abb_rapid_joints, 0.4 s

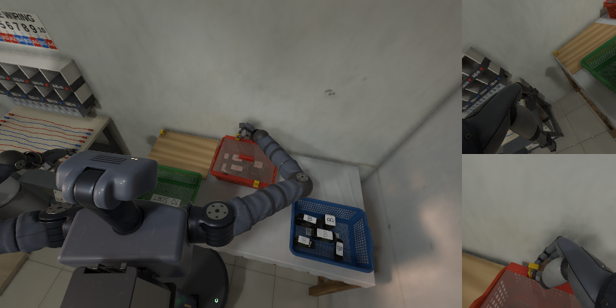R joints 70 64 -84 87 77 -26 53, 652 -321 879, 20 54 -82, 96 -26 7, 2, tips 17 34 124, 16 56 125, 6 45 63, -10 43 56, -22 42 50. L joints 52 119 -54 132 99 -43 9, 359 412 992, 0 0 -100, -98 20 0, 96, tips 15 12 123, 21 -106 124, 4 -106 125, -13 -107 122, -28 -104 102. Torso joints 641. Base. Camera -150 -250 1780, 60 -2 -80, -1 -100 2
T_ROB_R: MoveAbsJ [70.2,64.1,-83.6,87.0,76.7,-25.8,52.7], vmax, fine, tool0;
T_ROB_R: g_MoveTo 2.1;
T_ROB_R: Set_thumb [16.8,33.5,123.9];
T_ROB_R: Set_index [16.0,56.4,125.3];
T_ROB_R: Set_middle [6.5,44.8,63.1];
T_ROB_R: Set_ring [-10.3,42.8,56.0];
T_ROB_R: Set_little [-22.2,41.7,50.5];
T_ROB_L: MoveAbsJ [52.1,118.7,-54.3,132.2,98.6,-42.7,8.7], vmax, fine, tool0;
T_ROB_L: g_MoveTo 96.0;
T_ROB_L: Set_thumb [15.0,12.0,123.1];
T_ROB_L: Set_index [21.1,-105.7,124.2];
T_ROB_L: Set_middle [4.0,-106.2,125.3];
T_ROB_L: Set_ring [-12.5,-106.9,121.5];
T_ROB_L: Set_little [-28.1,-104.4,102.2];
Set_torso [640.6];
Set_base [0.0,0.0,0.0];

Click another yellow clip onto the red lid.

T_ROB_R: MoveAbsJ [70.0,64.0,-83.4,86.7,77.0,-25.9,52.2], vmax, fine, tool0;
T_ROB_R: g_MoveTo 0.0;
T_ROB_R: Set_thumb [16.2,48.5,118.9];
T_ROB_R: Set_index [19.0,40.4,119.3];
T_ROB_R: Set_middle [6.4,44.8,63.0];
T_ROB_R: Set_ring [-10.6,42.2,55.6];
T_ROB_R: Set_little [-21.9,41.7,50.3];
T_ROB_L: MoveAbsJ [51.9,118.5,-54.1,132.2,98.4,-42.9,9.0], vmax, fine, tool0;
